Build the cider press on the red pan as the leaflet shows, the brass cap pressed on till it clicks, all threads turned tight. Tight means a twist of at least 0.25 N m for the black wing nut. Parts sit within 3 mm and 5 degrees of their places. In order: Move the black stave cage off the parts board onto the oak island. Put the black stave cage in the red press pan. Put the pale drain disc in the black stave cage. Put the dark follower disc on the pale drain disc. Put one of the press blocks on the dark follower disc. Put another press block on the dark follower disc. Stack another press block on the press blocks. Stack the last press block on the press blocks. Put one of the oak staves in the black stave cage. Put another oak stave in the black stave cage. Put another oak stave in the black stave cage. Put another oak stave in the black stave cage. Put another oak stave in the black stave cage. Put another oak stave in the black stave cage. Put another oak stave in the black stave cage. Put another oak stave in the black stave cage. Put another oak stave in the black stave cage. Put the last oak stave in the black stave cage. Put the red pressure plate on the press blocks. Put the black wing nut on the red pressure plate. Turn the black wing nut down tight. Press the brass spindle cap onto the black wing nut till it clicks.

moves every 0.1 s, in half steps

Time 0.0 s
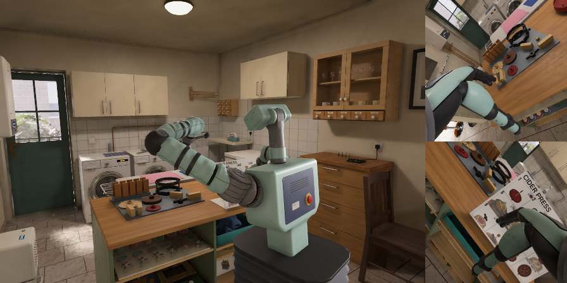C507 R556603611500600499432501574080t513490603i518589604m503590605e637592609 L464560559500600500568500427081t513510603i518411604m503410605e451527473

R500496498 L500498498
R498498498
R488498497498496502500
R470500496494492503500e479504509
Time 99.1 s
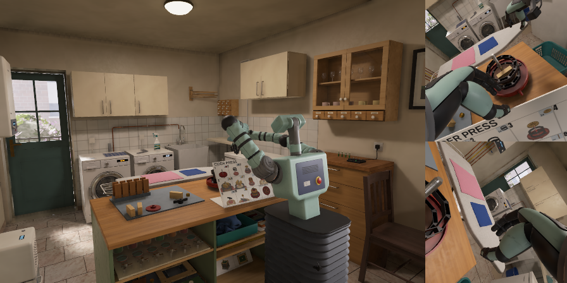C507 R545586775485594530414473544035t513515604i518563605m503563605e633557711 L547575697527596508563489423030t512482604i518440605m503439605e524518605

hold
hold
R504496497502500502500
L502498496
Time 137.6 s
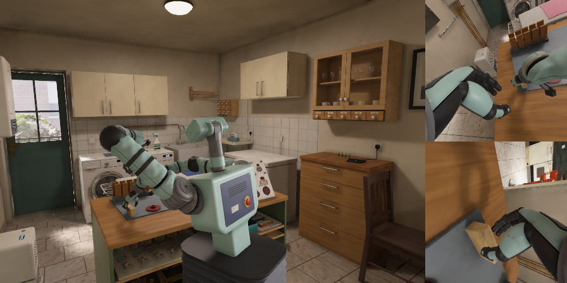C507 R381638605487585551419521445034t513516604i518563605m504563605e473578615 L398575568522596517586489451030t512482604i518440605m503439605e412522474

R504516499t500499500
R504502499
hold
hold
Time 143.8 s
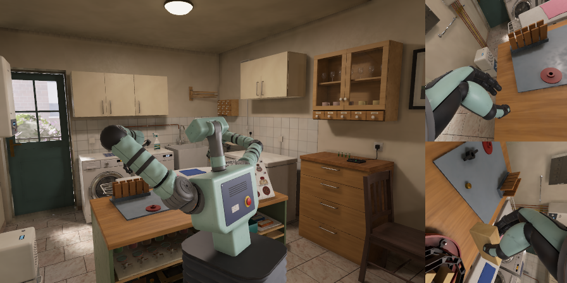C507 R499587711498583556405515474021t513523604i517557605m503557605e566557638 L398575568522596517586489451030t512482604i518440605m503439605e412522474

B492488508
B487481513
B482474517
B477468521
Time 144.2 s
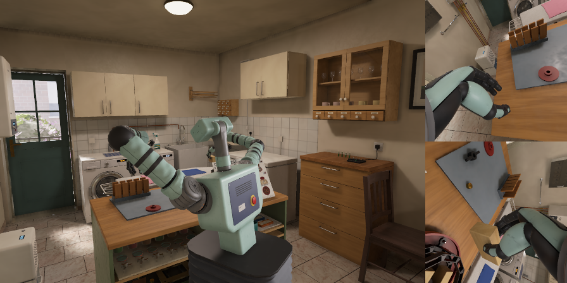C507 R500586713496583556406515470021t513523604i517557605m503557605e571557643 L405575566522596518588488454030t512482604i518440605m503439605e423522473

B473462525
B470456529
B468452532
B466449534
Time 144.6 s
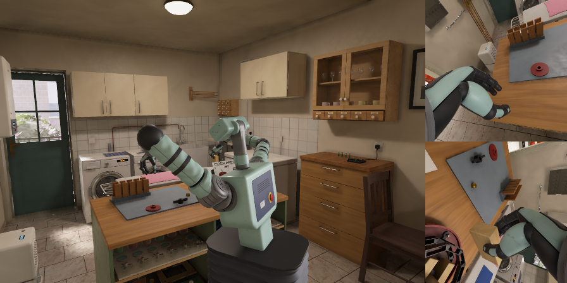C507 R505586718491583555409515462021t513523604i517557605m503557605e581557655 L423575564520596520592489462030t512482604i518440605m503439605e449522472

B463446536
B462444537
B462443538
B462444538
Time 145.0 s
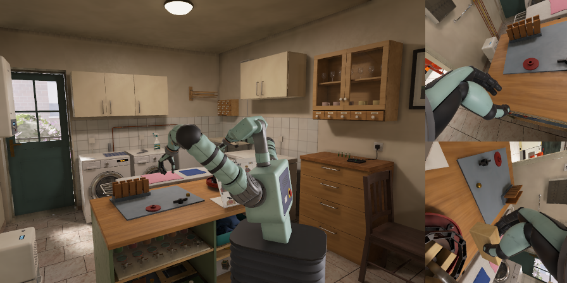C507 R511586725484583554414515452021t513523604i517557605m503557605e592557671 L446575563518596522596489473030t512482604i518440605m503439605e482522475

B462445537
B464446535
B466450533
B468454531
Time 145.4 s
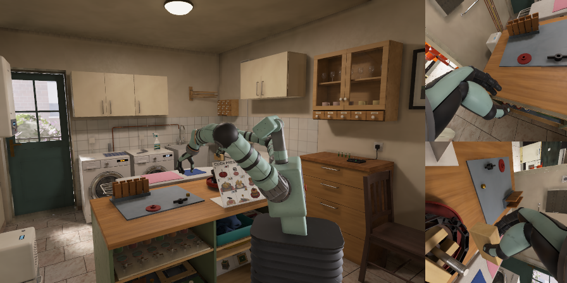C507 R515587733479583552419515443021t513523604i517557605m503557605e602557688 L469575565515596524598489483030t512482604i518440605m503439605e514522481

B471458528
B475463525
B479470521
B484476516
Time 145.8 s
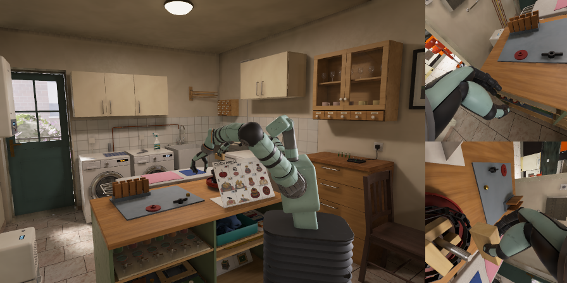C507 R517587739475583550424515437021t513523604i517557605m503557605e607557700 L484575567513596525599489491030t512482604i518440605m503439605e536522487

B488483511
B493490507
hold
hold
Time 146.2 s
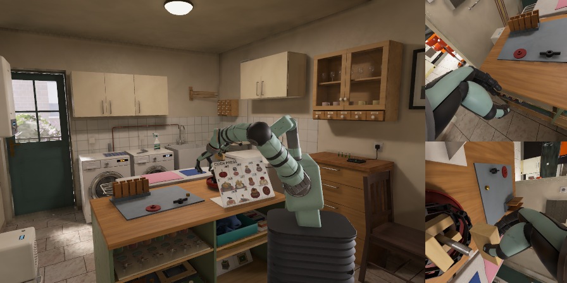C507 R517587741473583549426515435021t513523604i517557605m503557605e608557704 L489575568512596525599489493030t512482604i518440605m503439605e542522489

hold
hold
hold
hold
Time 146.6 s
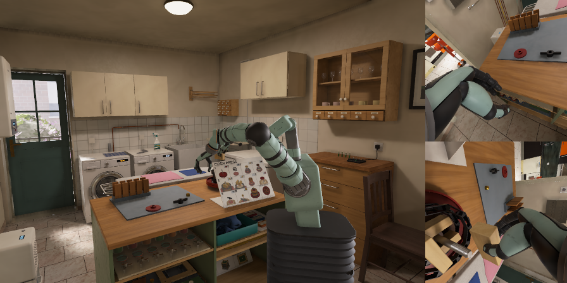C507 R517587740474583549426515435021t513523604i517557605m503557605e609557704 L488575568513596525599489493030t512482604i518440605m503439605e542522489

Rt500515496
hold
hold
hold
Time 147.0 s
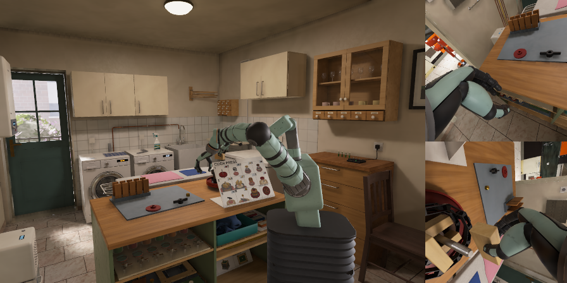C507 R517587740474583549426515435021t512523604i517557605m503557606e609557704 L488575568513596525599489493030t512482604i518440605m503439605e542522489

R502522496
R502550498502502502500
R500570498503502504500
R499578496505502505500
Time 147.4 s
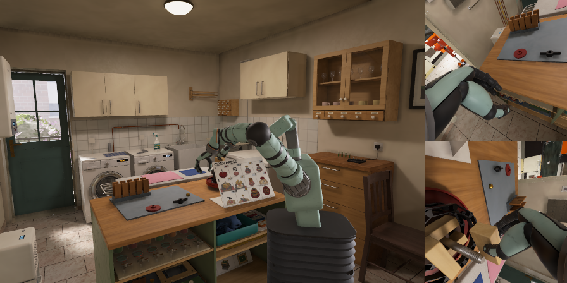C507 R516597740473582551425515436021t512523604i517557605m503557606e611559705 L488575568513596525599489493030t512482604i518440605m503439605e542522489

R499568496
R501548494502500502500
R501524494
R502504496
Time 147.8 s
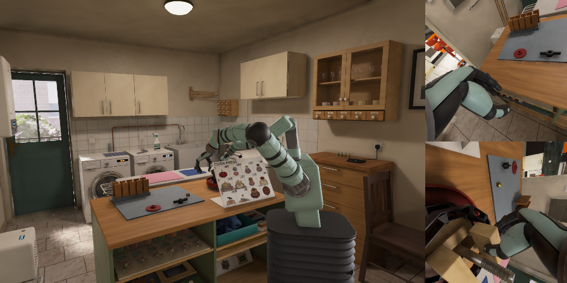C507 R516609740472580552424515437021t512523604i517557605m503557606e611561705 L488575568513596525599489493030t512482604i518440605m503439605e542522489

hold
hold
R504506499502502502500
R504518499501504504500
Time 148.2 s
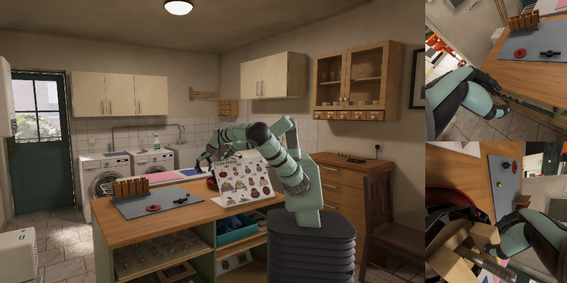C507 R516610740472580553424515437021t512523604i517557605m503557606e612561705 L488575568513596525599489493030t512482604i518440605m503439605e542522489

R504520499
R504516499
hold
R500498496
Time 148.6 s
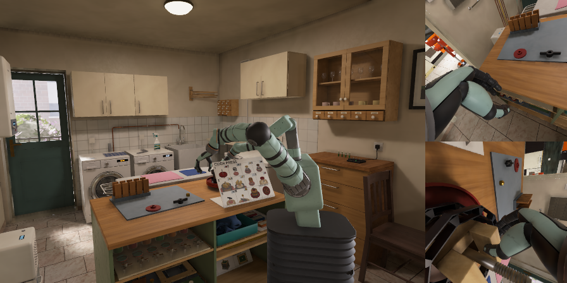C507 R517614740471580553423514438021t512523604i517557605m503557606e612561705 L488575568513596525599489493030t512482604i518440605m503439605e542522489

hold
hold
R500496498
R498496498
hold
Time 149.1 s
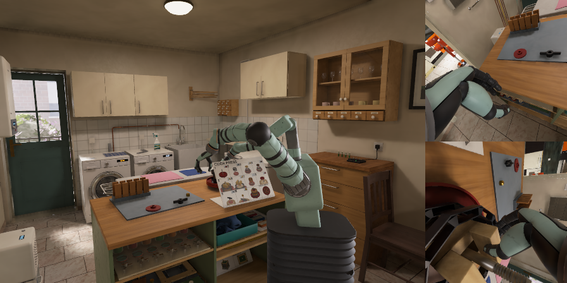C507 R516614740471580553423514438021t512523604i517557605m503557606e612562705 L488575568513596525599489493030t512482604i518440605m503439605e542522489

hold
Rt502515496
R502496496
hold
Rt502511497i500492498m500496498
Rt501504499i500497499m500499499
Rt500499500i500501500m500501500
Rt500499500i500501500m500501500
Rt500498500i500502500m500502500
Rt500498500i500502500m500503500
Rt500498500i500502500
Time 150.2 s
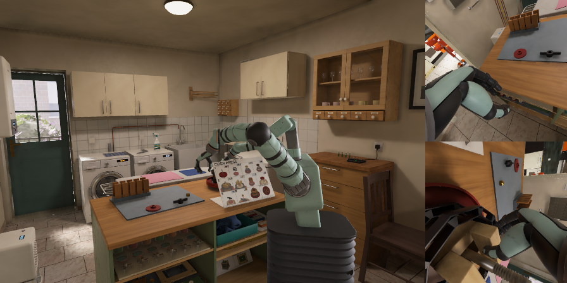C507 R516614740471580553423514438027t512520604i517560605m503560605e612562705 L488575568513596525599489493030t512482604i518440605m503439605e542522489

Ri500501500
R500492498
R502468498t501499500
R502440496
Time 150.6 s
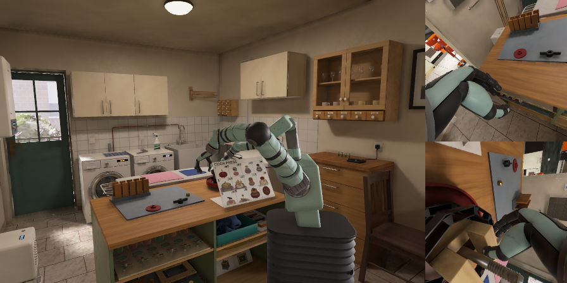C507 R516610740471580553423514438029t512519604i517560605m503561605e612561705 L488575568513596525599489493030t512482604i518440605m503439605e542522489

R502416496
R504406499500502502500
R513422508498514502500
R526444519496526501500
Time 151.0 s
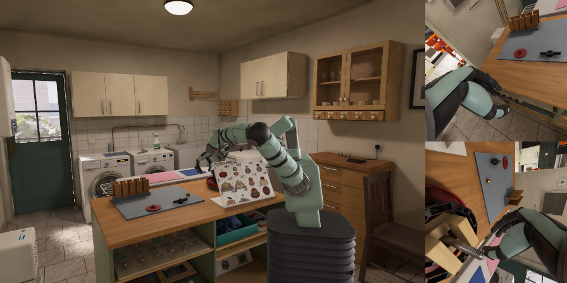C507 R518593742475580554418512444030t513518604i517560605m503561605e613558704 L488575568513596525599489493030t512482604i518440605m503439605e542522489

R533468522494532501500
R533486522494534501500
R533492524494536501500
R533494524494536501500
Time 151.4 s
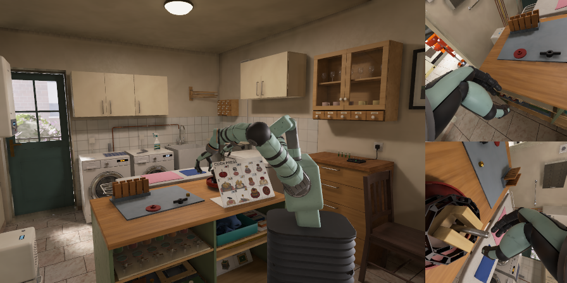C507 R526590748489583555406509467030t513518604i517560605m503561605e618557704 L488575568513596525599489493030t512482604i518440605m503439605e542522489

R535496523494536501500
R533496522494536501500
R533496524494536501500
R535496525494534501500
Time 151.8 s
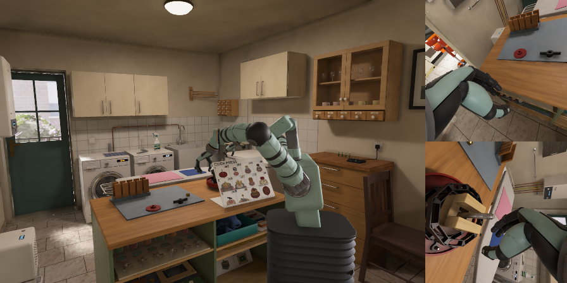C507 R534591754502586552400507493030t513518604i517560605m503561605e621557703 L488575568513596525599489493030t512482604i518440605m503439605e542522489

R535496525494534501500
R535496525494536501500
R535494525494536501500
R535494527494536501500
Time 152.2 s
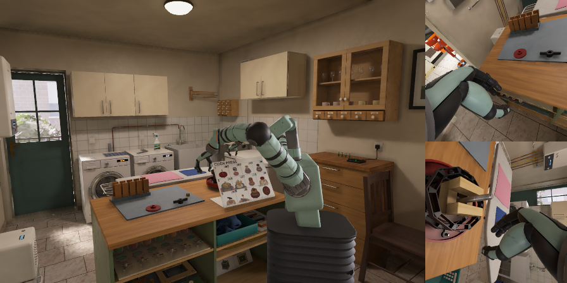C507 R542590760515588544402506520030t513518604i517560605m503561605e622556703 L488575568513596525599489493030t512482604i518440605m503439605e542522489

R533496526496536501500
R535496525496536503500
R535496525496534503500
R535494525496534503500
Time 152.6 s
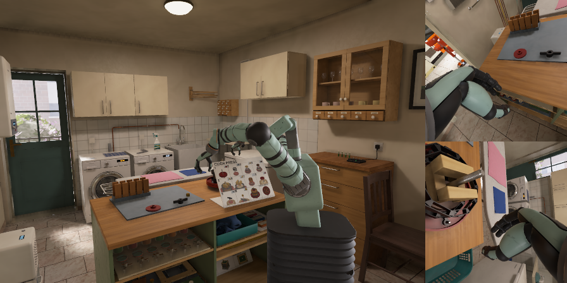C507 R549591766524590535411505546030t513518604i517560605m503561605e623556703 L488575568513596525599489493030t512482604i518440605m503439605e542522489

R535494525497536506500
R535496525499536506500
R535496525499536506500
R535496525499536506500
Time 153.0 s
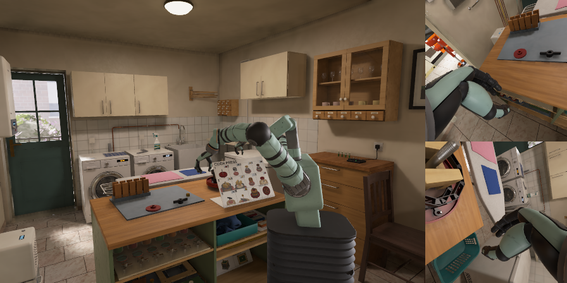C507 R557590772528592527427502569030t513518604i517560605m503561605e623557703 L488575568513596525599489493030t512482604i518440605m503439605e542522489

R537496525499534506500
R537496525499534506500
R537496525499536506500
R537496527499536506500
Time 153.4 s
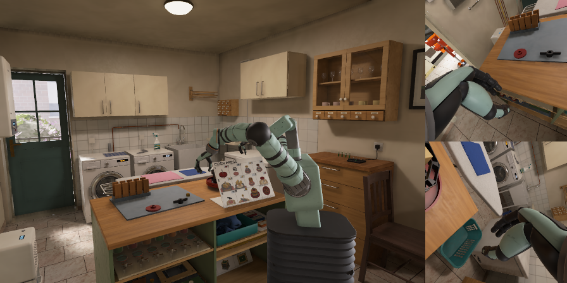C507 R565591778529594517448500586030t513518604i517560605m503561605e622557703 L488575568513596525599489493030t512482604i518440605m503439605e542522489

R535494527499534506500
R535494525499534506500
R537496525499536506500
R537496525499536506500
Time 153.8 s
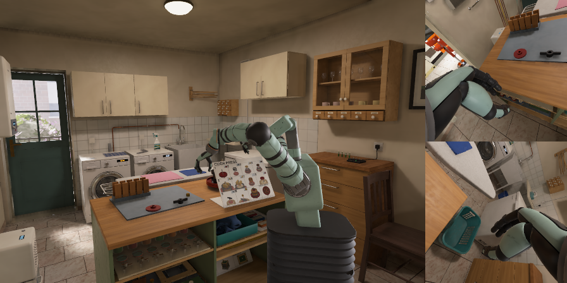C507 R573591784528596508474500596030t513518604i517560605m503561605e618558704 L488575568513596525599489493030t512482604i518440605m503439605e542522489

R537498525499534506500
R537506525499534506500
R533530522501532506500e475506505
R528552518501528504500
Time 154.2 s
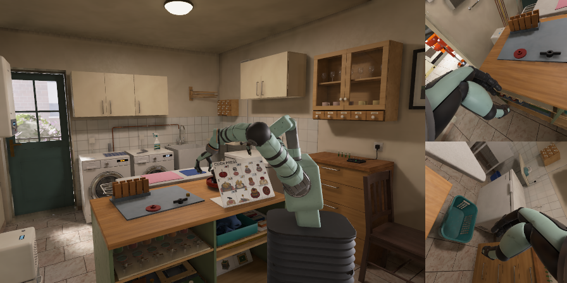C507 R580596789524597501499500600030t513518604i517560605m503561605e613560705 L488575568513596525599489493030t512482604i518440605m503439605e542522489

R519554510500518502500
R510548501
R504526497502502500500
R502506496
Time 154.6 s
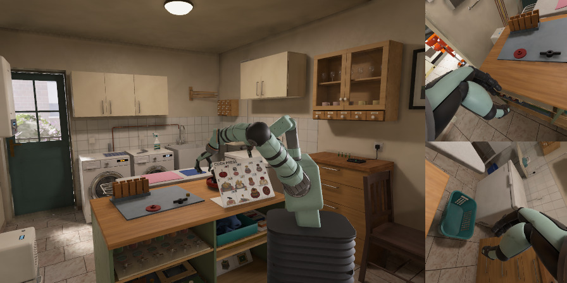C507 R582605790524597499505499600030t513518604i517560605m503561605e613562705 L488575568513596525599489493030t512482604i518440605m503439605e542522489

hold
hold
B501500501
B506505508
